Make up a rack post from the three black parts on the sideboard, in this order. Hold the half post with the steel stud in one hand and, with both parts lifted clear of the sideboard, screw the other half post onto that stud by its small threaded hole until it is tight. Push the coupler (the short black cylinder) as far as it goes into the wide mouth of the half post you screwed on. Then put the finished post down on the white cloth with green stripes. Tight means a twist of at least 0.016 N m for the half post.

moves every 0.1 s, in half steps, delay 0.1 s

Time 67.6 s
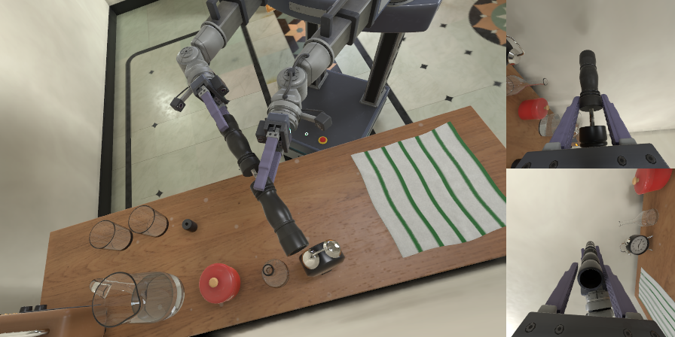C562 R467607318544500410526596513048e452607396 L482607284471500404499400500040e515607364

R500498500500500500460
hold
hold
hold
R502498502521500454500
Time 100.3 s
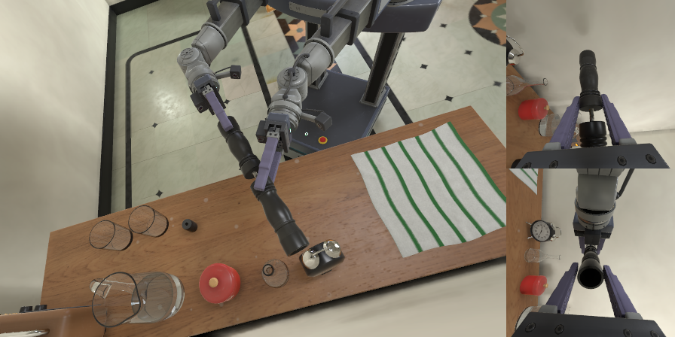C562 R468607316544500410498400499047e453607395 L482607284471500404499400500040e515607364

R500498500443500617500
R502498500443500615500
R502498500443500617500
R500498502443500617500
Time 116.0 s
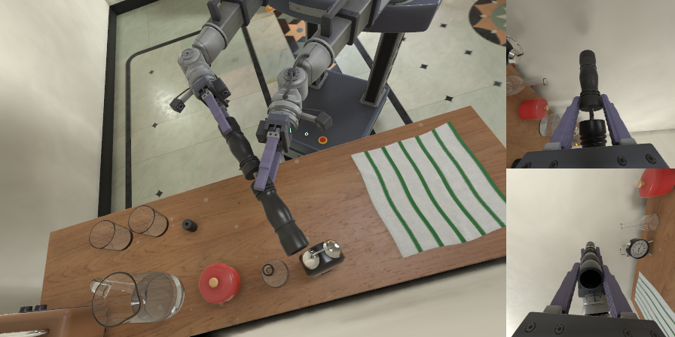C562 R468607316544500410519598510040e453607394 L482607284471500404499400500040e515607364

hold
hold
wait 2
R502498500521500456500
R502498500543500410500
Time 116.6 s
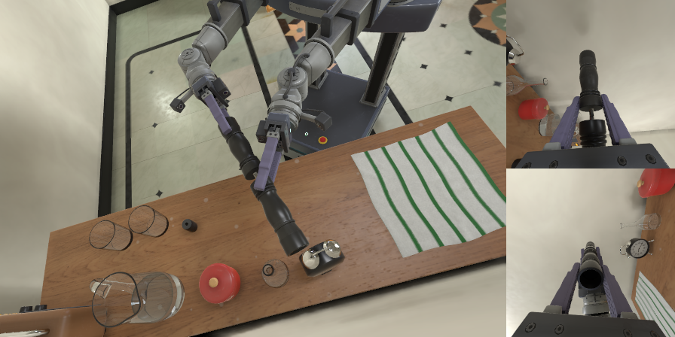C562 R468607316544500410520597510040e453607394 L482607284471500404499400500040e515607364

R500498500555500385500
R500496502555500383500
R500496502555500383500
R500496500555502383500
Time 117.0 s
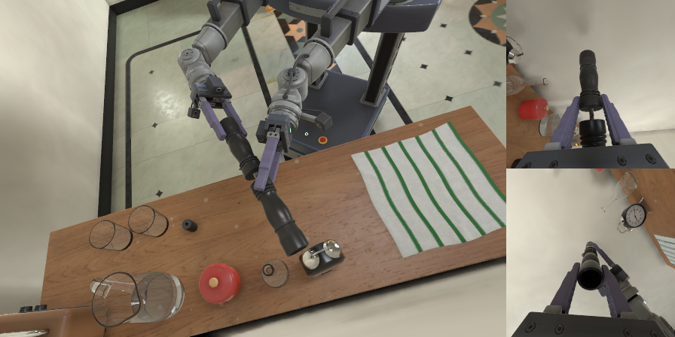C562 R468607316544501410575555537040e453607394 L482607284471500404499400500040e515607364

R500496500555502383500
R500496500555502383500
R498496500555502383500
R498496500555502383500
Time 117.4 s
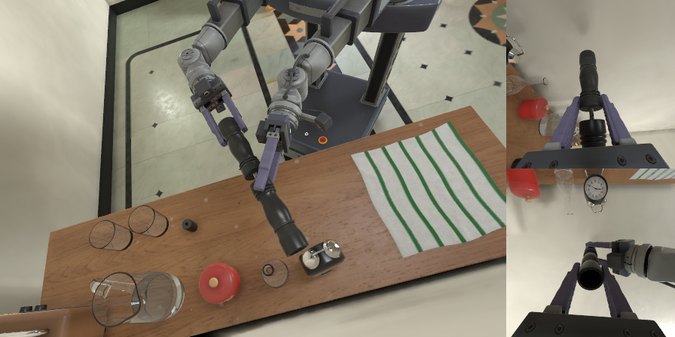C562 R468607316544501410585469542040e453607394 L482607284471500404499400500040e515607364

R498496500555502383500
R498496500557502383500
R498496500557502383500
R498498500557502385500
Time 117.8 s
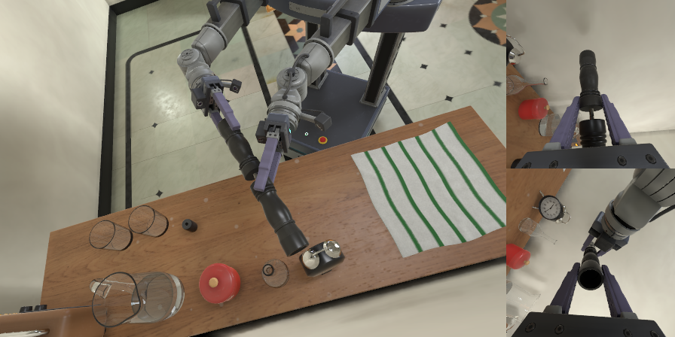C562 R468607316545500411540411520040e453607394 L482607284471500404499400500040e515607364

R498498500557502383500
R498498500557502383500
R498498500557502383500
R500500500557502385500
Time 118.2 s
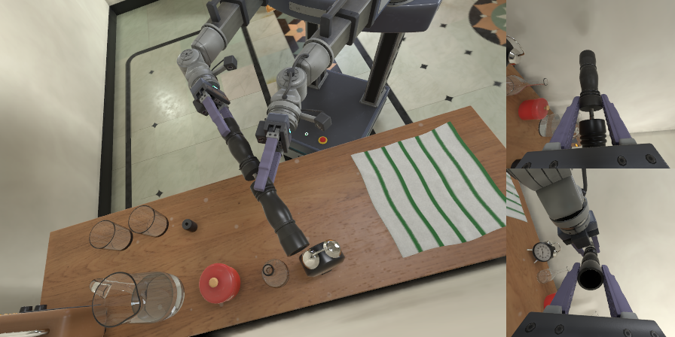C562 R468607316545500411454414477040e453607394 L482607284472500404499400500040e515607364

R500500500557502383500
R500500502559502383500
R500500502557502383500
R500500502557502385500
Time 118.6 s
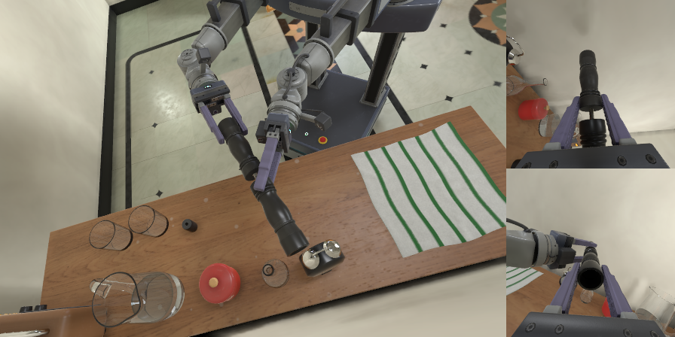C562 R468607316544500410411488456040e453607394 L482607284471500404499400500040e515607364

R500500500557500383500
R500500500557500383500
R500500500557500385500
R500500502554502392510
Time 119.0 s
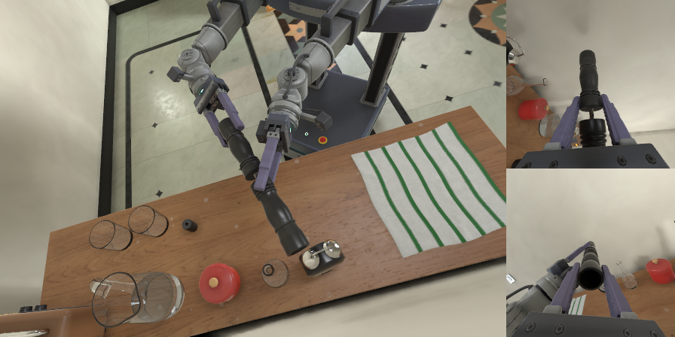C562 R468607316544500410436570468040e453607394 L482607284471500404499400500040e515607364

R500500502537500427508
R502498502514500471500
hold
R502498500497502508500
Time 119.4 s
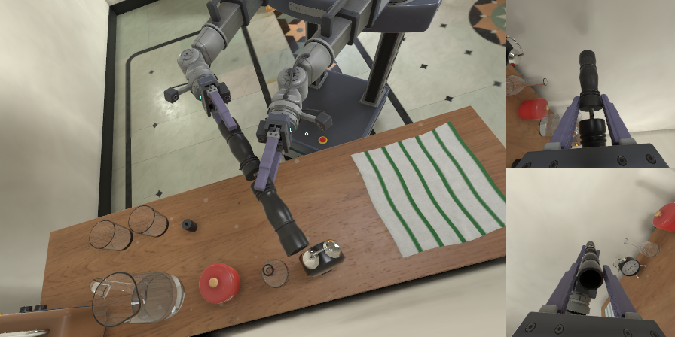C562 R468607316544500410480597490047e453607394 L482607284471500404499400500040e515607364

R500500500477500546500
R500498502459500587500
R500498502446500610500
R500498502443500615500
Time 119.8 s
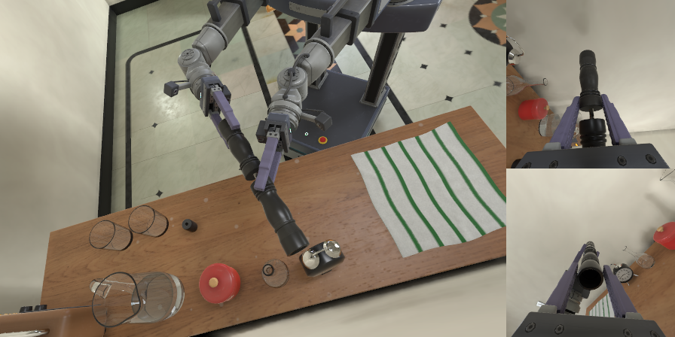C562 R468607316544500410453586478048e453607394 L482607284471500404499400500040e515607364

R500498500443500617500
R500498500443500615500
R502498502443500617500
R502498502443500617500
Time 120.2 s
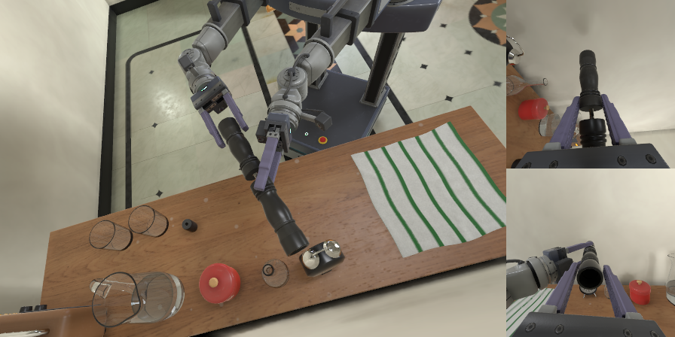C562 R468607316544500410413525458048e453607394 L482607284471500404499400500040e515607364

R500498502443500619500
R500498500443500617500
R500498500443498617500
R500498500443498617500
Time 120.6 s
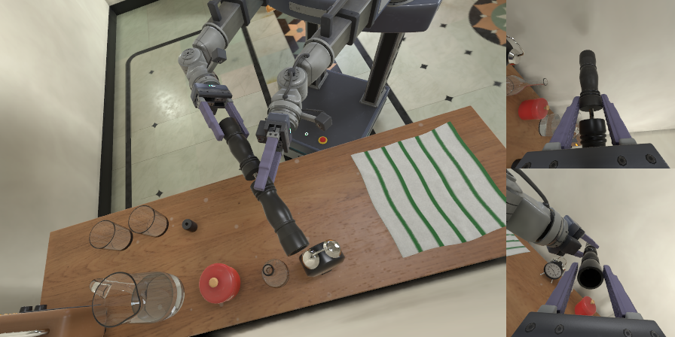C562 R468607316543500410435430469048e453607394 L482607284471500404499400500040e515607364

R500498502443500617500
R500498502443500615500
R502498502443500617500
R500498500445500615500
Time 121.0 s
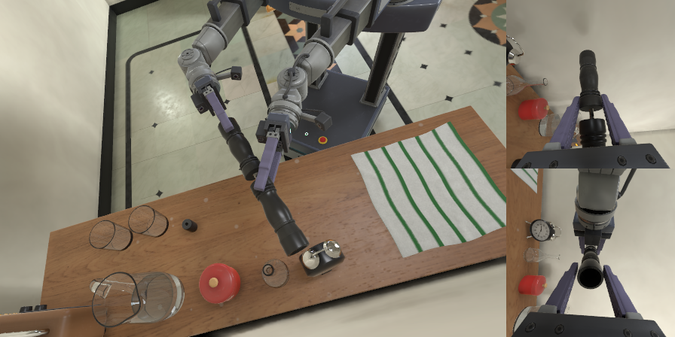C562 R468607316544500410499400499048e453607394 L482607284471500404499400500040e515607364

R500498500443500617500
R500498502443500617500
R500498502443500617500
R500498502443500617500
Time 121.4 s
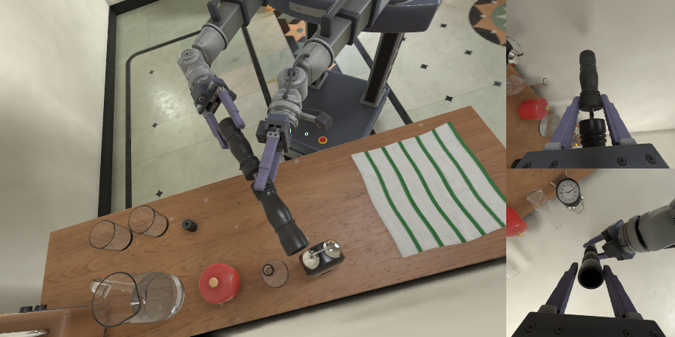C562 R468607316544500410575445537048e453607394 L482607284471500404499400500040e515607364

R500498500443500617500
R502498500445500615500
R502498500443500617500
R500498502443500617500
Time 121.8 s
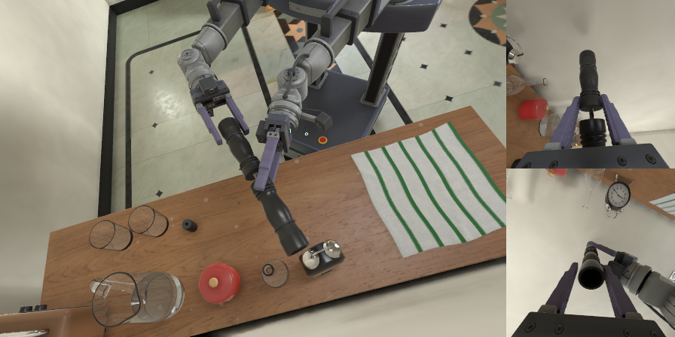C562 R468607316544500410585532542048e453607394 L482607284471500404499400500040e515607364

R500498502443500617500
R500498502446500610460
R500498500463500573460
R500498500484500531460
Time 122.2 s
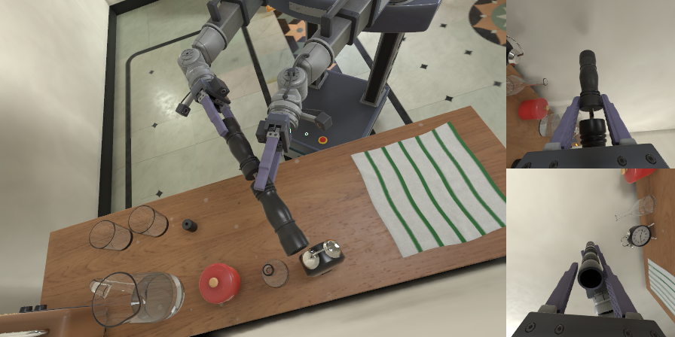C562 R468607316544500410533593516048e453607394 L482607284471500404499400500040e515607364

R500498502496500506460
R500498502500500500490
R502498502500500498490
R502498502500500498490
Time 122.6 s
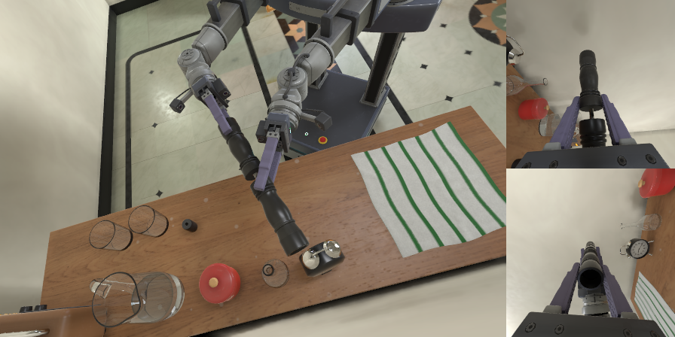C562 R468607316544500410519598510041e453607394 L482607284471500404499400500040e515607364

hold
hold
R500498500
hold
hold
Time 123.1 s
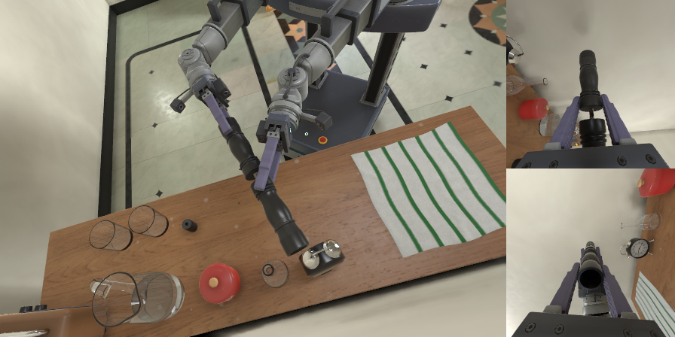C562 R468607316544500410520598510041e453607394 L482607284471500404499400500040e515607364

hold
R500498502521500456500
R500498502543500410500
R500498502556500387500
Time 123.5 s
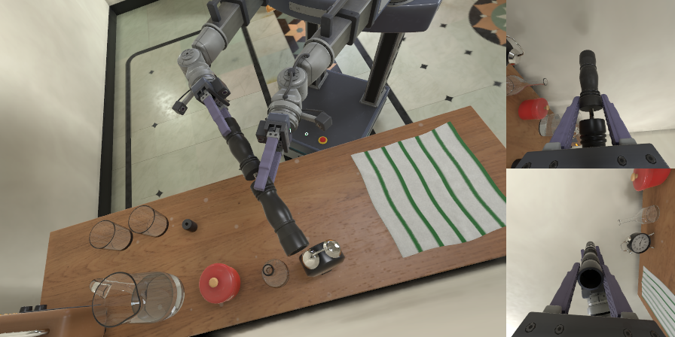C562 R468607316544500410538591519041e453607394 L482607284471500404499400500040e515607364

R500496500555502385500
R500496500555502383500
R500496500555502383500
R500496500557502383500
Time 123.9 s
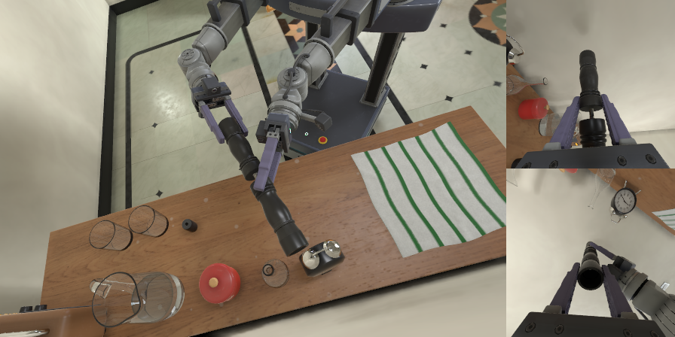C562 R468607316544500410584535541041e453607394 L482607284471500404499400500040e515607364

R500496500555502383500
R500496500557502381500
R498496500557502381500
R498496500557502383500
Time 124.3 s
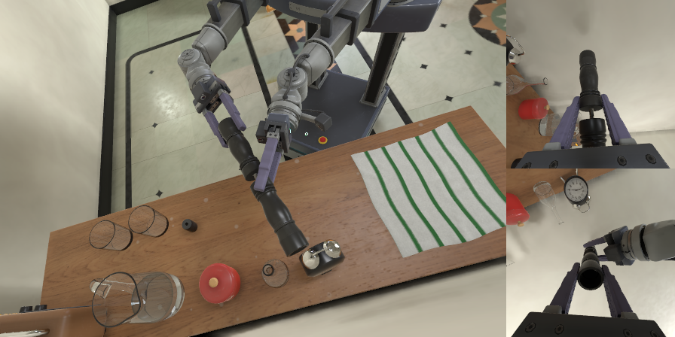C562 R469607316545500410571439535041e453607394 L482607284471500404499400500040e515607364

R498496500557502383500
R498498500557502383500
R500498500557502383500
R500498500557502385500
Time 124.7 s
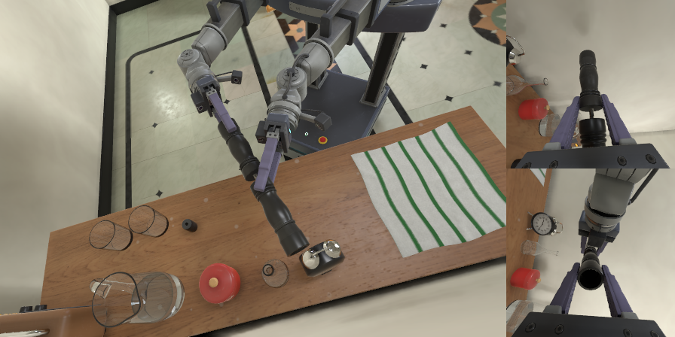C562 R469607316545500411511401506041e453607393 L482607284472500404499400500040e515607364

R500498502557502385500
R498498502557502383500
R498500500557502385500
R500500500557502385500
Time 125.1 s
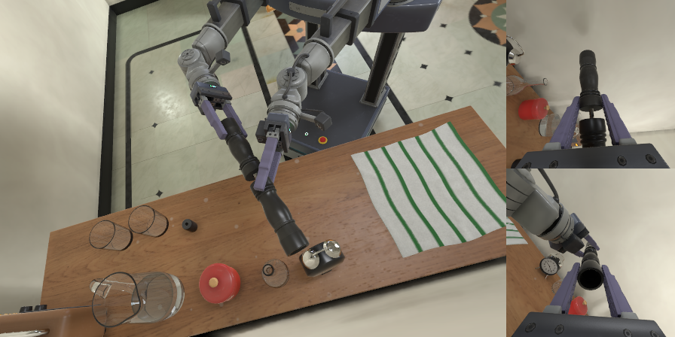C562 R469607316544500410431436466041e453607394 L482607284471500404499400500040e515607364

R500500500557502383500
R500500502557502385500
R500500500557500385500
R500500500557500383500
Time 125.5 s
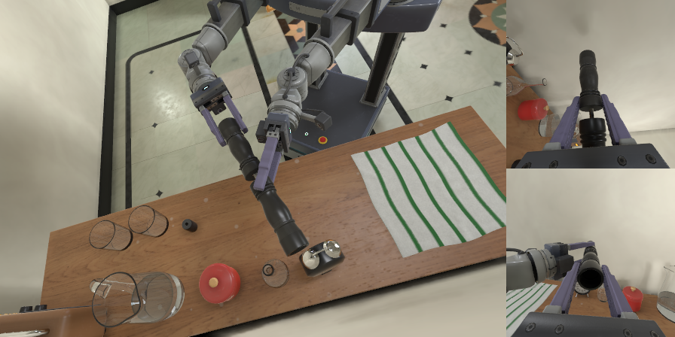C562 R468607316544500410412521457041e453607394 L482607284471500404498400501040e515607364

R500500500557502383500
R500500502557502383500
R500500502554502392510
R500498500535502429507
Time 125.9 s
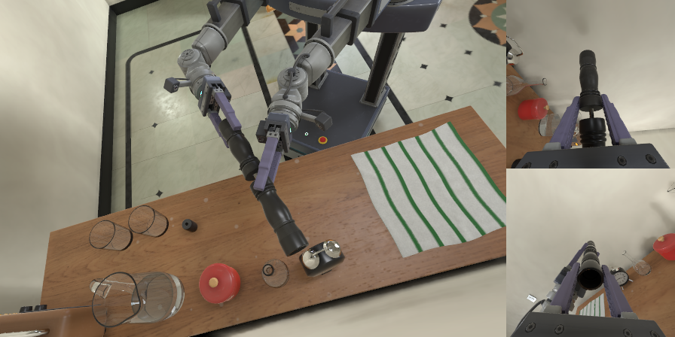C562 R469607316544500410460589480041e453607394 L482607284471500404499400501040e515607364

R500498500514502471500
hold
hold
R500498502500500500500
